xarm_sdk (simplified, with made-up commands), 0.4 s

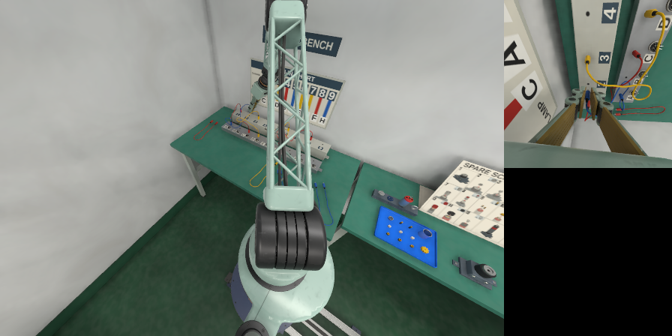R 676 -798 945, 45 -5 -89, 13 99 1, 12. Base. Camera 23 147 1648, 36 -52 -78, -82 -57 0
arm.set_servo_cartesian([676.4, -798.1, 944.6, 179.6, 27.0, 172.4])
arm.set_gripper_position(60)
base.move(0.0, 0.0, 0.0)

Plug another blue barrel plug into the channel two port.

arm.set_servo_cartesian([676.1, -797.6, 927.1, 180.0, 27.1, 172.5])
arm.set_gripper_position(0)
base.move(-0.1, -0.1, 0.0)
